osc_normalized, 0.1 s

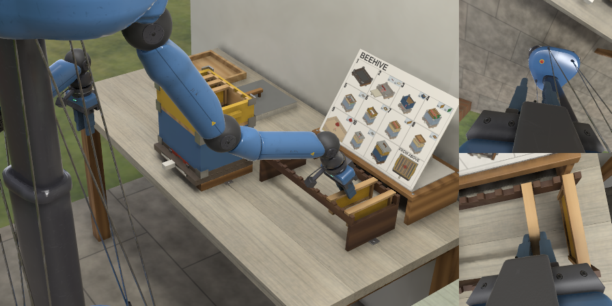R 605 -472 125, 46 -12 -88, -26 -97 0, 19. L 215 227 238, 1 1 -100, 0 -100 -1, 32. Base. Camera -948 -1329 1381, 64 54 -54, 65 -76 1

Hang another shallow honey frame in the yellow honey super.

[0.001, 0.000, 0.008, 0.000, 0.000, 0.000, 1.00, 0.000, 0.000, 0.000, 0.000, 0.000, 0.000, 0.32, 0.000, 0.000, 0.000]
